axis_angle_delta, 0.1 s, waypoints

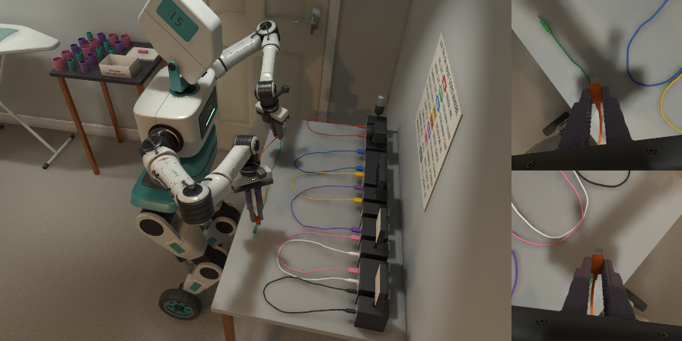R 357 -245 125, 15 -26 -95, -86 -50 0, 16. L 359 206 126, 15 25 -96, 86 -51 0, 16. Base. Camera 549 -1124 1159, -16 72 -68, 98 19 -2

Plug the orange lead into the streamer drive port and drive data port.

right position: 1.0 1.4 1.6; rotation: 0.00 0.01 1.00 8.3; gripper: 0.0
left position: 0.9 -1.6 1.6; rotation: -0.03 -0.01 -1.00 8.5; gripper: 0.0
base: 0.0 0.0 0.0
